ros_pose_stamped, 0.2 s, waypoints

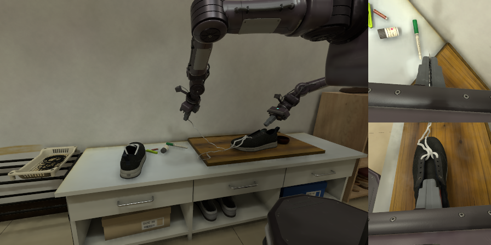R 491 -4 556, -6 76 -64, 100 7 0, 0. L 551 461 597, 56 7 -82, 58 -75 33, 2. Base. Camera -331 704 808, 94 -25 -25, -25 -97 2
right_pose: {position: {x: 0.4912, y: -0.0038, z: 0.5563}, orientation: {x: -0.618, y: -0.663, z: -0.287, w: 0.310}}
right_gripper: {position: 0.0000}
left_pose: {position: {x: 0.5511, y: 0.4609, z: 0.5969}, orientation: {x: 0.889, y: 0.349, z: 0.287, w: 0.074}}
left_gripper: {position: 0.0019}
base: {forward: 0.0000, left: 0.0000, turn_left: 0.000}

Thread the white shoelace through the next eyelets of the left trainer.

right_pose: {position: {x: 0.4913, y: -0.0038, z: 0.5564}, orientation: {x: -0.618, y: -0.663, z: -0.287, w: 0.310}}
right_gripper: {position: 0.0004}
left_pose: {position: {x: 0.5516, y: 0.4730, z: 0.6338}, orientation: {x: 0.857, y: 0.443, z: 0.238, w: 0.114}}
left_gripper: {position: 0.0031}
base: {forward: 0.0000, left: 0.0001, turn_left: 0.000}
